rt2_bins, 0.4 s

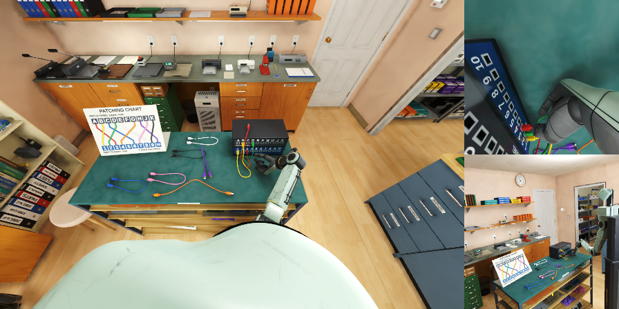R 654 187 927, 24 95 -17, -20 -12 -97, 9, tips 19 36 149, 21 76 150, 8 52 90, -13 48 80. Base. Head 30 52. Camera 95 37 1676, 53 31 -79, 50 -87 0

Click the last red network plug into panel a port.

0 119 117 131 128 128 128 235 128 128 128 128 128 128 128 128 128 128 128 128 128 128 128 128 128
